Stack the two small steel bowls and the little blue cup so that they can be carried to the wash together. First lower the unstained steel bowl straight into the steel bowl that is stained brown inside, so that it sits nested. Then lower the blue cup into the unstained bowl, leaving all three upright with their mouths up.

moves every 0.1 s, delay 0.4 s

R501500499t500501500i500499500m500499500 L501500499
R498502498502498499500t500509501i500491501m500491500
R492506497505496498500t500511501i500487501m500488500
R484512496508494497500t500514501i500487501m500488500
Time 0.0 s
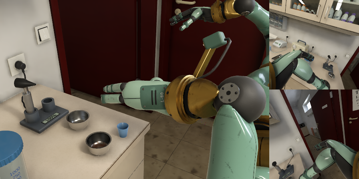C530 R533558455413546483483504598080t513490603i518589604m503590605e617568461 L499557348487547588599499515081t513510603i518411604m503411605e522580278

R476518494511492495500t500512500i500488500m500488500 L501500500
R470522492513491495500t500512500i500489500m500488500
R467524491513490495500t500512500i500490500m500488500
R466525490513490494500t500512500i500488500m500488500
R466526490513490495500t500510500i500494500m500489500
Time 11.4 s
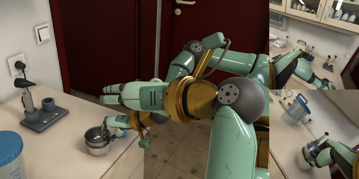C530 R478632403463591516413460528000t512532604i517545605m504544605e544572427 L499557347487546588599499515081t513510603i518411604m503411605e522580278

R502500501
hold
hold
hold
R502501501498500499500
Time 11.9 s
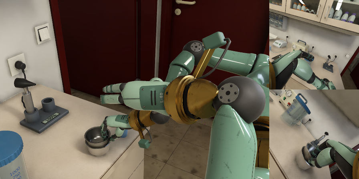C530 R478632403463591516413460528000t512532604i517545605m504544605e544572428 L499557348487547588599499515081t513510603i518411604m503411605e522580278

R502502501497500499500t501508497i500495498m500497498
R502502501498500499500t500503499i500498499m500499499
Rt500499500i500501500m500501500
Rt500497500i500502500m500502500
Rt500496500i500503500m500503500
Rt500495500i500504500m500504500
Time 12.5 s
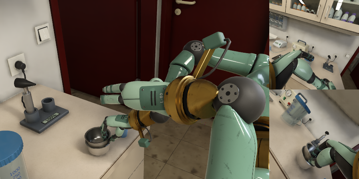C530 R478632403464592514413461529000t512533604i517545605m504544605e544572428 L499557348487547588599499515081t513510603i518411604m503411605e522580278

Rt500492501i500507500m500507500
Rt500492501
R502499500i501504500
Rt501500500
hold
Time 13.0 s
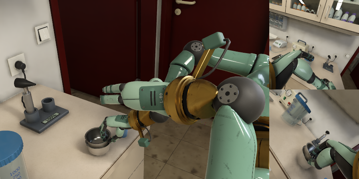C530 R478633403464593513412462530006t512529604i517548605m504548605e544572428 L499557348487547588599499515081t513510603i518411604m503411605e522580278

hold
R503495500t500501500
R505489500e502496503
R506479502
R507472506
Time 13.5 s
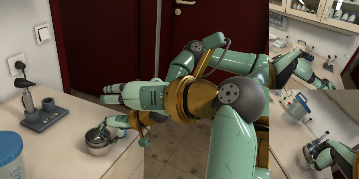C530 R478633403464593513412462530018t513524604i518554605m504554605e544572428 L499557348487547588599499515081t513510603i518411604m503411605e522580278

R516478520499500499500
R526488534498500497500
R529499540498500496500
R527509537498500495500
R518517524499500495500
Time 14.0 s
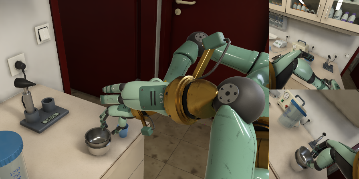C530 R481623405464593513412462529017t513524604i518554605m504554605e547566431 L499557348487547588599499515081t513510603i518411604m503411605e522580279

R508520511499500496500
R503512503
R502504500500500499500
hold
hold
